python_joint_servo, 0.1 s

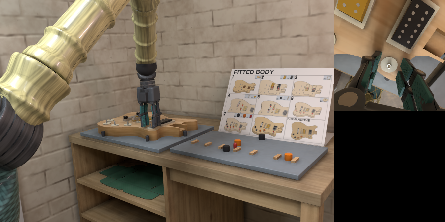R joints 138 12 26 98 -35 -51 35, 769 -104 964, 0 0 -100, 3 -100 0, 42. Torso joints 572. Camera -277 -815 1257, 84 51 -20, 50 -86 -6
arm.servo_j([2.400, 0.216, 0.459, 1.708, -0.607, -0.893, 0.603])
arm.gripper.move(0.042)
torso.move(0.572)

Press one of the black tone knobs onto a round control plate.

arm.servo_j([2.426, 0.235, 0.458, 1.699, -0.596, -0.930, 0.579])
